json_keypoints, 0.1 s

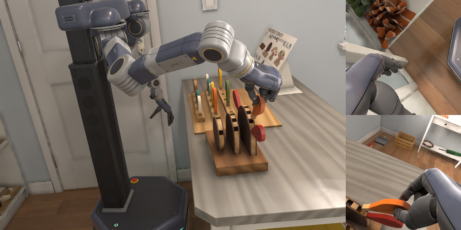R 569 -506 1007, -1 37 -93, 99 16 6, 1, tips 16 34 124, 17 55 126, 7 45 63, -10 43 56, -22 42 51. L 92 359 563, -42 0 -91, -91 0 42, 96, tips 15 12 123, 21 -106 124, 4 -106 125, -13 -107 122, -28 -104 102. Base. Camera 470 -1275 1310, -17 90 -40, 99 13 -11
{"right": {"points": [569.2, -550.5, 1117.9, 558.1, -507.4, 1006.0, 579.1, -503.9, 1007.3], "thumb": [15.5, 33.6, 124.5], "index": [17.2, 55.1, 125.5], "middle": [6.6, 44.8, 62.9], "ring": [-10.2, 42.9, 55.8], "little": [-21.8, 41.5, 51.2]}, "left": {"points": [142.6, 358.7, 671.7, 39.5, 358.9, 587.4, 144.7, 359.0, 538.5], "thumb": [15.1, 12.1, 123.1], "index": [21.1, -105.7, 124.2], "middle": [4.0, -106.2, 125.3], "ring": [-12.5, -106.9, 121.5], "little": [-28.1, -104.4, 102.2]}, "base": [0.0, 0.0, 0.000]}

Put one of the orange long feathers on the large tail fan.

{"right": {"points": [567.7, -544.4, 1110.0, 557.4, -501.6, 997.9, 577.1, -498.5, 999.1], "thumb": [18.1, 48.1, 120.1], "index": [19.0, 41.7, 120.3], "middle": [6.6, 44.8, 62.7], "ring": [-10.6, 42.4, 56.0], "little": [-21.2, 40.6, 52.0]}, "left": {"points": [142.7, 359.1, 671.4, 39.5, 359.2, 587.0, 144.7, 359.3, 538.1]}, "base": [0.0, 0.1, 0.001]}
